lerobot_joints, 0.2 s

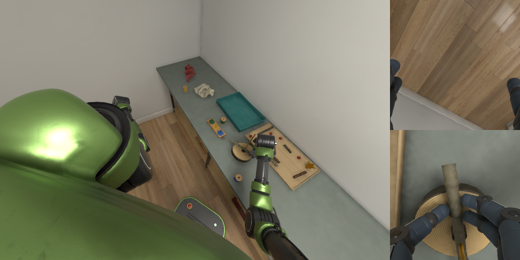R joints -16 15 90 -16 -72 -152, 591 -93 73, -7 3 -100, -98 18 7, 14, tips 0 -16 146, 12 15 147, -12 16 147. L joints 62 32 63 -38 -112 -71, 283 730 73, 0 0 -100, -100 0 0, 126, tips 0 75 145, 12 -74 147, -12 -74 147. Torso joints 662. Base. Camera 94 41 856, 48 30 -83, 53 -85 0
{"right_j1.pos": -16.3, "right_j2.pos": 15.0, "right_j3.pos": 89.7, "right_j4.pos": -15.6, "right_j5.pos": -72.0, "right_j6.pos": -152.4, "right_grip.pos": 11, "right_thumb_x.pos": 0.0, "right_thumb_y.pos": -15.8, "right_thumb_z.pos": 145.7, "right_index_x.pos": 11.5, "right_index_y.pos": 15.4, "right_index_z.pos": 146.6, "right_middle_x.pos": -11.5, "right_middle_y.pos": 16.2, "right_middle_z.pos": 147.0, "left_j1.pos": 61.8, "left_j2.pos": 32.2, "left_j3.pos": 62.6, "left_j4.pos": -37.5, "left_j5.pos": -111.5, "left_j6.pos": -70.8, "left_grip.pos": 100, "left_thumb_x.pos": 0.0, "left_thumb_y.pos": 75.2, "left_thumb_z.pos": 145.4, "left_index_x.pos": 11.5, "left_index_y.pos": -74.1, "left_index_z.pos": 146.5, "left_middle_x.pos": -11.5, "left_middle_y.pos": -74.1, "left_middle_z.pos": 146.5, "t1.pos": 662.1, "forward.pos": 0.0, "left.pos": 0.0, "turn_left.pos": 0.0}

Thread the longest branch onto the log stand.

{"right_j1.pos": -16.3, "right_j2.pos": 15.0, "right_j3.pos": 89.6, "right_j4.pos": -15.6, "right_j5.pos": -72.0, "right_j6.pos": -152.4, "right_grip.pos": 21, "right_thumb_x.pos": 0.0, "right_thumb_y.pos": -22.3, "right_thumb_z.pos": 145.7, "right_index_x.pos": 11.5, "right_index_y.pos": 21.0, "right_index_z.pos": 146.6, "right_middle_x.pos": -11.5, "right_middle_y.pos": 21.7, "right_middle_z.pos": 147.0, "left_j1.pos": 61.8, "left_j2.pos": 32.2, "left_j3.pos": 62.6, "left_j4.pos": -37.5, "left_j5.pos": -111.5, "left_j6.pos": -70.8, "left_grip.pos": 100, "left_thumb_x.pos": 0.0, "left_thumb_y.pos": 75.2, "left_thumb_z.pos": 145.4, "left_index_x.pos": 11.5, "left_index_y.pos": -74.1, "left_index_z.pos": 146.5, "left_middle_x.pos": -11.5, "left_middle_y.pos": -74.1, "left_middle_z.pos": 146.5, "t1.pos": 662.1, "forward.pos": 0.1, "left.pos": 0.0, "turn_left.pos": 0.0}
